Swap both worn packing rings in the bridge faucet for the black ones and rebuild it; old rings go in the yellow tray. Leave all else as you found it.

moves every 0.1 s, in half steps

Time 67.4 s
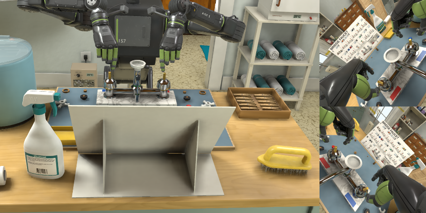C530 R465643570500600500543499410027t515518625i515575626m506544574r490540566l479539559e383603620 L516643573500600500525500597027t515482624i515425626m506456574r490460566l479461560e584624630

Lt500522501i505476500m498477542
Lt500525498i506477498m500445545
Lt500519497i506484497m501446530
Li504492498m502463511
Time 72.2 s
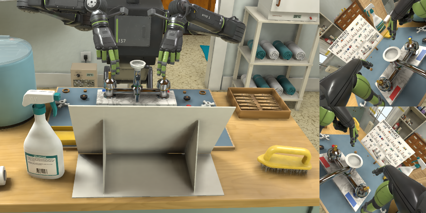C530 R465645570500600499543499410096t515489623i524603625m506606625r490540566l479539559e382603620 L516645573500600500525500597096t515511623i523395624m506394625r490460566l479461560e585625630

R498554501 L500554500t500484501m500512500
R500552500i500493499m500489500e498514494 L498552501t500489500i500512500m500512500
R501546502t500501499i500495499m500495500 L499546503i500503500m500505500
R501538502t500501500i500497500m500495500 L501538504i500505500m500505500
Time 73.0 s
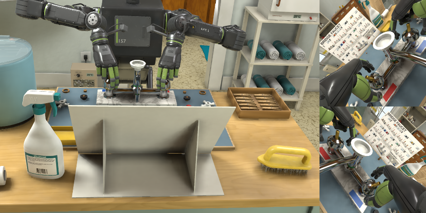C530 R465661569500600500543499410064t515510625i524588626m506589626r490540565l478539559e381609618 L516661573500600500525500597068t515495624i523412625m506411625r490460566l479461560e587633631

Rt500495500i500499500m500499500r500500501l501500501
hold
Rt500503500i500496500m500494500 Lt500493500i500506500m500506500
R501498502t500510500i500489500m500488500 Lt500487500i500512500m500512500
R503500501m500488500 L499500503i500512500m500512500
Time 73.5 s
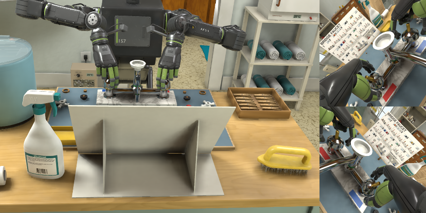C530 R465661569500600500543499410055t515512625i524583626m506582626r490540566l479539559e381609618 L516661573501600500525500597057t515489624i523417625m506416625r490460566l479461560e587634631

Rt500509500i500490500m500495500 Lt500494500i500507500
Rt500497500m500498500 Lt501494499m500502499r500500499l500499499
Rt501511498i499494499m500493498r500500499l500500499 Lt502481497i499507499m500506498r500500497l501499498
Rt502525494i499489497m500487496r500500497l500500497 Lt503468492i499514497m500513496l501500497
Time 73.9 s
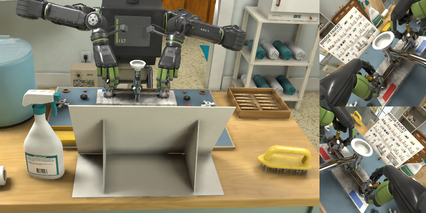C530 R465661569500600500543499410046t515515625i524575626m506576626r490540566l479539559e381609618 L516661573501600500525500597045t515483624i523423626m506423625r490460565l479461559e587634631

Rt503537489i498485496m500483494 Lt503468491i499515497m500514496r500500497l501500497
R499496503t503533490m500485495r500500497 L500496500t503466489i499519495m500518495r500500497
R499486503t502532491i498483497m499483495r500500497l501501498 L500486500t503466490i498519496r500500497l500500498
R499474503t502529492i498484497m499484496l501501498 L498474501t503468491i498518496m500516496r500500497l500500498
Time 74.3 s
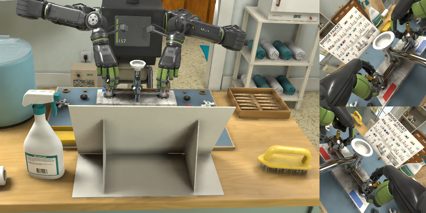C530 R465661570500600500543500410042t515518624i524575625m506575625r490540563l479539557e381609618 L516661573501600500525500597042t515481624i524424625m506424625r490460562l479461556e587633631

R501458502t502526493i499486497m500485496r500500497l501501498 L499458503t502471492i498516497m500514496r500500497l500500498
R501444502t501523495i499488498m500488497r500500497l500500498 L499446504t502474493i499513498m500511497l500499498e496468499
R499432503501504502500t501519496i499490498m500490497l500500498 L501432502t502478495i499511498m500510498r500499497l500499498
R497426499500506500500t501516497i499492499m500491498r500501497l500500498 L504426499t502481496i499509498m500508498l500499498
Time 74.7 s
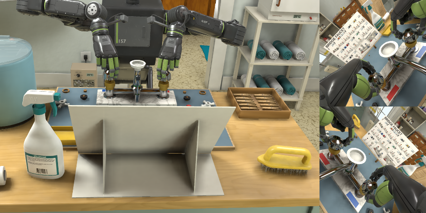C530 R465649569500600500542500409043t515517624i524575625m506575625r490540559l479540554e382605619 L516650573500600500525500597042t515482624i524424625m506424625r490460558l479460553e586627630

R483442474500510500500t501515498m500492498l500501498 L522440478t501483496
R466470444500514500500t500514498i499493499 L543468452t501484497i499509499m500507498r499499499l500499499
R452498421500516500500t501516498i499492499r500501499l500501499e504506492 L561498431m500508498l500499499
R447520413500514500500t501518497m500491498l500501499e502516489 L568518422t501479496i498511499m499510498r499499499
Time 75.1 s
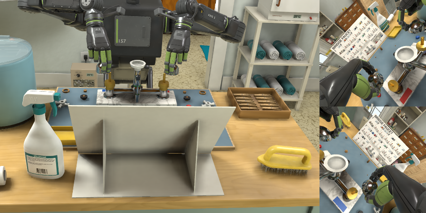C530 R459642559500600500534500406043t515516625i524574626m506575625r490541557l479541552e383603619 L524642564500600500525499597043t515482624i524424625m507424625r490458557l478459551e585625630

R445534413500514500500t501519497r499501499e503524484 L568534422498500501500t502477495i498512498m499510497r500498499
R449546418498516501500i499491498r499501499 L564546427
R452560428498516501500t501517497 L558560436t502478495
R460574438498514501500i499492498r500502499 L551574445
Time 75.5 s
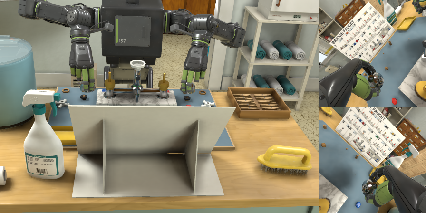C530 R448652540500600500523500403043t515517625i524574626m506575626r490542556l478542551e384609615 L538653548500600500525500597042t515482624i523424626m506425625r490457556l478458551e585631629

R472582455498512501500 L535582460t501479496i499511498
R485582474498508501500 L520582478
R493574492 L508574493
R496562501t501518496i499491498 L501560502e506524506
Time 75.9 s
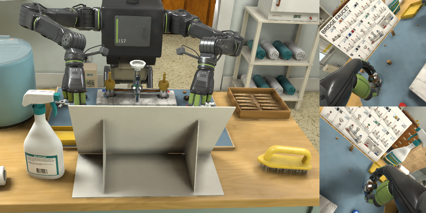C530 R444670533500600500517500402043t515517625i524575625m506575626r490543556l478542551e385617612 L543670542500600500525500597042t515482624i524424626m506425625r490457556l478458551e586640630

R499544503 L499544503m501509498
R501528502500502500500 L499528503
R501512502t501521496i498490499m500490497 L499512503
Rt501523495i498489498m500489496
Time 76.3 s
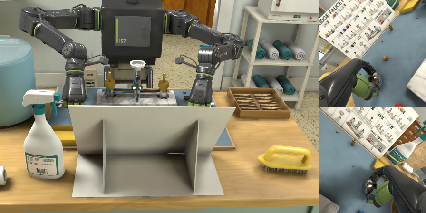C530 R444677533500600500516500401043t515517624i524574625m506575625r490543556l478542551e385620611 L543678542500600500525500597043t515482624i524424626m506424625r490457556l478458551e587642631

hold
Rm500489497
Lt501480496i499510498m500508498
Rt502523495
Rt501512498i499494499m500494498 Lt500490498i499505499m500504499
R499498503t500499500i500499500m500499500 Lt501500500i499500500m500501500
R499490503t500498500i500502500m500502500 L498490501t500502500i500498500m500498500
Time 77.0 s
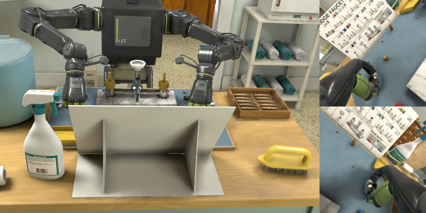C530 R444677533500600500516500401044t515516624i524575625m506575625r490543556l478542551e385621611 L543678542500600500525500597044t515483624i524424625m506424625r490457556l478458551e587642631

R499476503t500496500i500504500m500504500 L499476503t500504500i500496500m500496500
R501458502t500494500i500509500m500509500r500499502l500499501 L499458503t500507500i500492500m500492500r500501502l500501501
R501442504t500495500m500507500r500496504l501497503 L501442502i500494500m500494500r500504504l501503503
R505428509500508500500t500498500i500505500r500499505l500499504e511460507 L496428508500504500500t500504500r500501505l501502505
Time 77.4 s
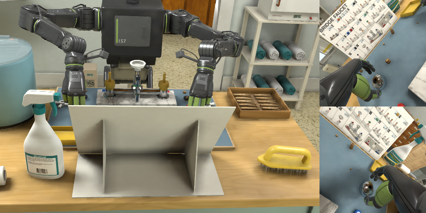C530 R444670533500600500516500401057t515510624i524582625m506582625r490542557l478541552e385618612 L543670542500600500525500597057t515489624i524417626m506417625r490458557l478460552e586639630

R510416516500522500500i500501500r500499503l500499503 L491418516500508500500r500501503
R520412533500534500500r500500506l500499506 L476414529500512500500r500499505l500500502
R531416553500538500500 L461418547500518500500l500499503
R540428569500538500500r500499505 L447428562500522500500e501468504
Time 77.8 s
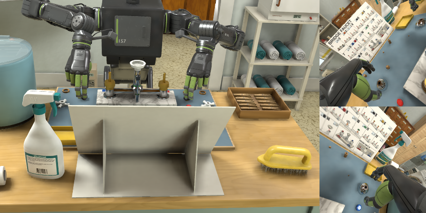C530 R448652540500600500495500400058t515510624i524583625m506583625r490540564l478539558e389606614 L538653548500600499534501594059t515490624i524416626m506416625r490459563l478461556e585632629

R549440581500538500500r500500502 L442442571500522500500r500500502l500500503e504474507
R553454587500538500500 L437456576502522499500e501482504
R555468591500536500500 L434468580502524499500i500501500r500501501e501486504
R551484588502538499500 L434482578500524500500r500501501
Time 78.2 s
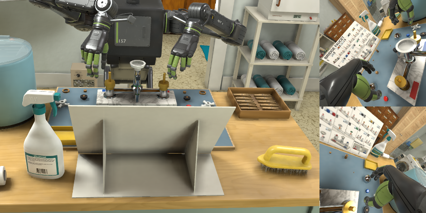C530 R457643555500600499471499404058t515510624i524583625m506583625r490540566l478539559e397595617 L527643561500600500547500588059t515490624i524416626m506417625r490459565l478461559e586627631

R546502579503538501500 L441502569501522502500
R534532556503538501500 L457532548503520501500
R517562526502538499500 L480560522502516499500
R503574508502530499500 L495570504500510500500
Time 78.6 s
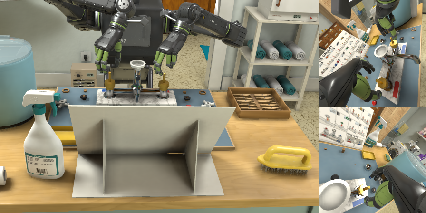C530 R465648570500600499442499419058t515510624i524583625m506583625r490540566l478539559e407593615 L516649574500600500561500579059t515490624i524417626m506416625r490460566l478461559e588631631

R498564501 L498562501
R499546503 L499546503
R499530504 L497530503
R499518503 L499518503
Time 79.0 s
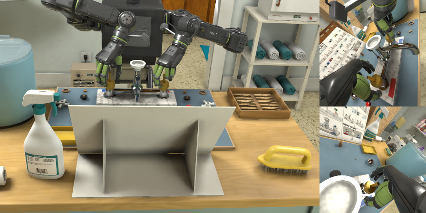C530 R465659570500600500437500422058t515510624i524583625m506583625r490540566l478539559e409597612 L516660573500600500563500578059t515490624i524417626m506416625r490460566l478461559e589637633

hold
hold
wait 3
R497498503
L496496501
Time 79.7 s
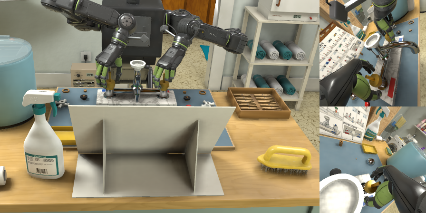C530 R465661569500600500437500422058t515510624i524583625m506583625r490540566l478539559e409598611 L516661573500600500563500578059t515490624i524417626m506416625r490460566l478461559e590638633

hold
hold
hold
R496498501500508500500t500512500i500488500m500488500e509494501 L499498503500508500500t500488500i500512500m500512500
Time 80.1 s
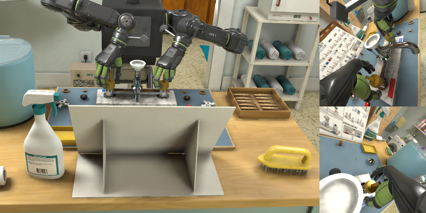C530 R465661570500600500437500422058t515510624i524583625m506583625r490540566l478539559e409598611 L516661573500600500563500577058t515490624i524417626m506417625r490460566l478461559e589637633

R496498499500514500500 L499498503500514500500
R498496501500512500500t500512500i500488500m500488500 L501498502500512500500t500489500i500512500m500512500
R501498502500502500500t500510500m500493500 L499498503500502500500t500490500i500506500m500507500
R498498501500462500500t500497500i500495500m500495500 L499498503500462500500t500495500i500506500m500505500
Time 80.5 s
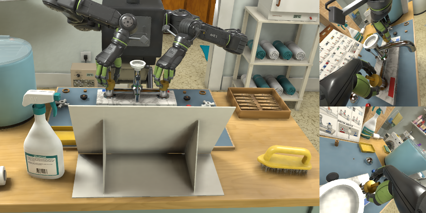C530 R465660569500600500435500424034t515522625i524571626m506571626r490540566l478539559e410597611 L516661573500600500565500576034t515479625i524429626m507429626r490460566l478461559e589638633

R498498501500420500500t501504499i499496499m500497499 L499498503500422500500t500496499i499504499m500503499
R496498501499398498500t502518495i499490497m500491496r500500498l501501498 L496498501500398500500t502483495i498511497m499510496r500500498l501500498
R497498503499390498500t503533489i498485495m500487494r500500497 L496498501500390500500t503470490i498517495m499516494r500500497
R499496503498390501500t503534488i498483495m500486494l501501497e405538526 L499498503500390500500t504467488i498517494m499517493l501499497
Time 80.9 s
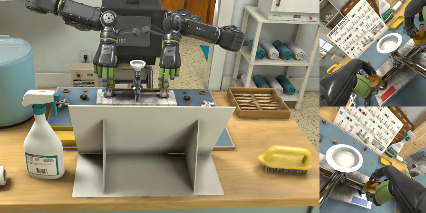C530 R464661569500600501504501400031t516523624i524570625m506569625r490540564l479540558e392601615 L516661573500600500497500600031t514477624i524432625m506430625r490460564l479461557e585633629

R499496503498396501500t502534488i498481495m500484494r500500497 L497498503500394500500t504466487i498519494m499519493r500500497e431454454
R498496501499402498500r500500497l500500498 L499498503500400500500r500500497l501500498e431428465
R498496501499408498500l500500498 L499498503502408499500t505466488m500519493l500500498e430416475
R498496501499418498500m499484494r500500497l500500498 L499498503502418499500r500500497l500500498e433424483
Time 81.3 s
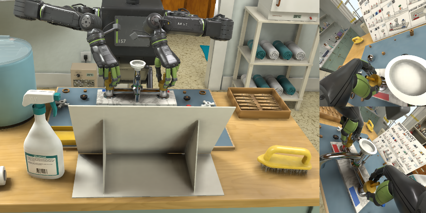C530 R465660569499600500568500427031t515524624i525570626m507569625r490540561l479540555e379610619 L515661573500600500432500573030t514476624i525432625m506430625r490460561l479460555e571620621

R498498501499448498500 L499498503500448500500
Rt503532489r500501497l500501498 L499498503t505468489i497517495m499518493r500499497l500499498
Lt505470489l500499498
Rt502530490i496482495m499486495r500501498l500501498 Lt505471490i497516496m499517494l500499498
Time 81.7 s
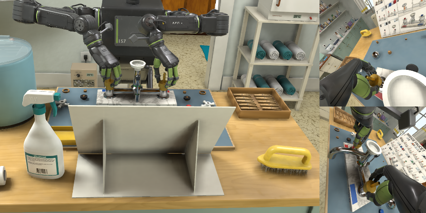C530 R465660569500600499579499438031t516523624i525569626m506568625r490541558l478541553e377614619 L516660573500600499422501562030t515477624i525432625m506430625r490459558l479459552e565615620

Rt502527491i496484495m500487495r500501498l500501498 L499498503t505471491m500516494r499499498l500499498
Rt502528491 Lt505472491
R499498503501496502500t501515497i499491498m500493498r500501500 L499498503500496500500t502485497i498508498m500508498r500499500l500500499e496490501
R501498504501490502500t500501500i501500500m499500500r500499501l500499501 L499498503500490500500t499500500i500500499m499500500r501501501l500501501e492484501
R501498504500510500500t500498500i501502500m500502500 L499498503500508500500t500502500i500498500m499498500e504474511
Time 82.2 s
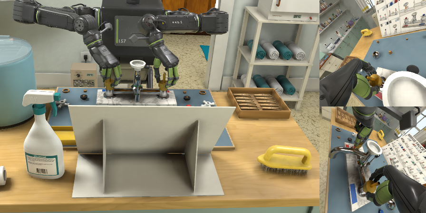C530 R465660569500600499581500441032t516522624i525570626m506569625r490542557l478541551e377614618 L516660573500600499420501560032t514478624i525431626m506430626r490458557l478459551e565613620

R499498504502548499500t500496500i501504500m500504500 L501500502500546500500t500504500i500496500m500496500e531466529
R500498506500576500500i500504500m500504500 L501498504500576500500t501504500i500496500m500496500
R504496505500588500500 L503496503500588500500
R504498501500594500500i500501500 L503498503500594500500i500498500m500500499r500500501l501500501
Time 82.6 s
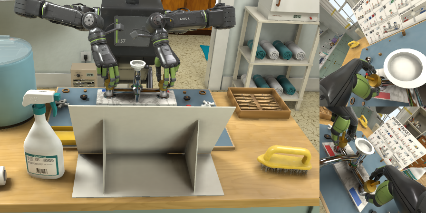C530 R464660570500600500545500411041t516519624i525575626m506574625r490541557l478541552e381607619 L515660573500600500456500590041t515482624i525427625m506425626r491459558l478459552e575611627

R504498499500598500500 L503498501500598500500m500501500r500501502
R502498499500602500500r500500502l501500502e588452478 L501498502501602502500t500499500i499500500l500500503
R501498502500604500500t500501500i499499500m501500500r500499504l501499504 L501496502499602503500i499500500r499500504l500501503
R501496502501598502500l500499503 L503496501498598501500t500498500r499500504
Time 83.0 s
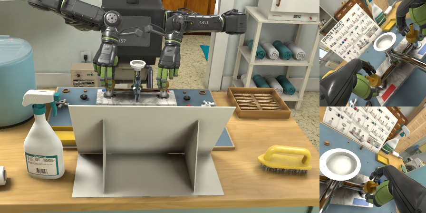C530 R465660569501600500482500402041t516518624i525575626m506574625r491541558l478540553e398598615 L515661574500600501519499598041t515482624i525426626m506426626r491460559l478459554e588619635

R501498502501584502500r500500506 L502498499498584501500l501502503
R499500503501552502500t499501500r499501504l500500502 L499498498499550503500r500500502l501501503
Ri499500500 Lr500500502
Rr500500502 L497496503500502500500r500500502l500500502
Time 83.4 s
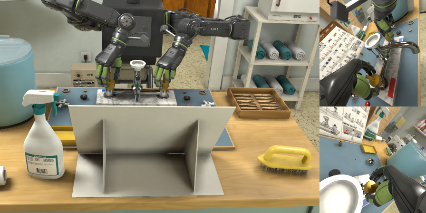C530 R465660569500600500437499422039t515520624i524574626m507574625r490541565l478540557e409596612 L516661573500600500563500578039t515480624i524426626m506426626r490460564l479461558e591624637

Rl500500502 Lr500500502
R499498503500502500500t500505500i500494500m500495500l501499503 L499498503500502500500t500495500i500506500m500506500l500500501
R501498502500508500500 L500498500500508500500
R500498500500512500500i500494500m500495500 L500498500500512500500i500506500m500506500
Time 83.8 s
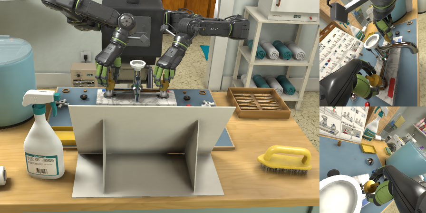C530 R465660569500600500435499424035t515521624i524571626m507571626r490540566l479539560e410596612 L516660573500600500565500576034t515479625i524429626m506429626r490460566l479461559e591624637

R498498501500510500500t501507499i500496499m500497499 L499498503500512500500t500493499i499504499m500504498e501496502
R499498503500500500500t502521494i499490497m499491496r500500497l500500498 L499498503500498500500t501479494i498510497m500509496r500499498l500499498
R499498503500462500500t504533489i498485495m499485494 L499498503500460500500t503467489i498516495m500514494r500500497l501500497
R499498503499426498500t504535487i498483495m499484494l501500497 L499498503500426500500t503465487i498518494m500516493
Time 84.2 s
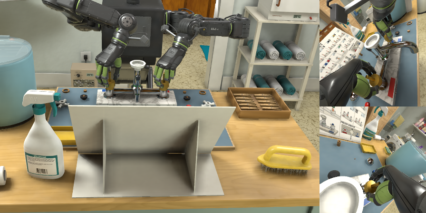C530 R465661569499600500440500420031t515523624i524569625m506570625r490540564l479539558e408597612 L516661573500600500559500580031t515476624i524430625m506431625r490460564l479461558e591622637

R497496503499404498500t504535487i498482495m500483494r500500497l501501497e412514522 L497498503500406500500t504465487i498519494m500517493r500500497l501500498
R497496503500396500500 L496498501500396500500r500500497l500500498e457470466
R498496501500394500500r500500497l500500497 L496498501500394500500l500500498
R498498501500396500500t503534487r500500497l500500498 L498498501500396500500t506466487r500500497l500500498
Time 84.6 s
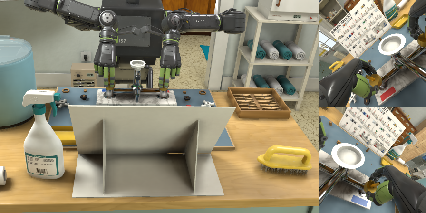C530 R465660570499600500500500400030t516524624i525569625m506570625r491540561l479540556e389602617 L516660573500600500500500600030t513476624i525431625m507431625r490460561l479461555e583616631

R499498503499400498500t503532488i497483495l500500498 L498498501500400500500t507467488i496517495m499516494l500499498
R499498503499406498500t502531489i497484495m499484494r499501497l500501498 L498500501500406500500t507468489r500499497l500499498e421470460
R498498501499414498500t502529490m499485494l500501498 L498500501502412499500t507469490i497516496m499515495l500499498e419452473
R500498500499442498500i497484495 L498498501502440499500t507470490e440458487
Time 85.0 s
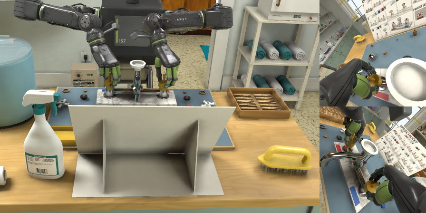C530 R465660570500600500572500430030t516524624i524569625m506570625r490541558l479540553e378612619 L516660573499600500429500570031t513476624i524431625m507431625r490460558l479460552e568608623

R500498500500476500500r500501499l500501499 Lr499499499l500499499
Rm500485495l500501499 L501500502500496500500t507471491i498515496m499514495l500499499
Lt507472491
Rt501530490r500501499l500501499 Lt507473491m499513495r500499499l500499499
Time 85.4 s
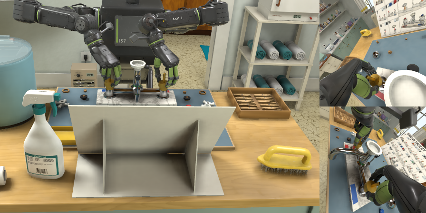C530 R465660570500600500579500438030t516524624i524569625m506570625r490541557l478541551e378613618 L516660574500600499422500562031t514476624i525431626m506431625r490459557l478459551e564606623

Lt506474492i497514496m500512496
R499498503500498500500t500519495i499490498m500491497 L498500501500498500500t503484496i498509498m500507498
R499498503500492500500t500503500i500498500m500498500r500500501l500499500 L498500501500492500500t500497500i500502500m500501500r500500501l500501500e489492499
R498498501500502500500t500498500i500502500m500502500r500499501 L498500501500502500500t499502500i501498500m500498500r500501501e494480506
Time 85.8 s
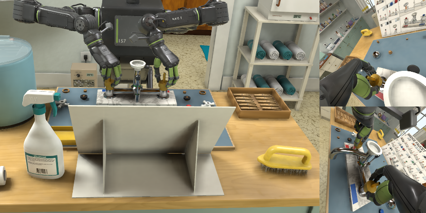C530 R465660570500600499579500439031t516524624i524569626m506570625r490542556l478542551e377614618 L516660573500600499421500561031t515477624i524430626m506431625r490458556l478458551e564605623

R499498503500538500500t500497500i500504500m500504500 L498500501502538499500t500503500i501496500m500496500e524484519
R501498502500570500500t500497500i499504500m500504500 L499500503502572499500t501504500i500495500m500495500r500501501l501500501
R503498503500586500500t500497500 L501500504500588500500t501503500m500496500r500501504l501501503
R503498503500592500500m500500499e552448491 L501498504499592503500t501501500i499499500m500498500l501502504
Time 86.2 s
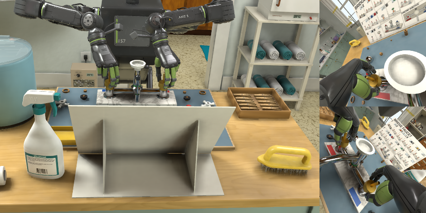C530 R464660569500600500555500417039t516520624i524574626m506574626r490541557l478541551e381607619 L515660573501600500445500584040t514481624i525426626m506426626r490459557l478459551e573605628

R503498501500598500500m500499500r500499502l501500501 L501498504501598502500t500499500m500500499r500499505l500501505
R503496501500602500500t499500500r500499506l501499505 L501498504500602500500r500500505l500501504
R503498501500602500500l501499504 L501496502498602501500t500499500l501501503
R501498502500598500500m501500500e595470480 L501496502498596501500r500501503l501501502
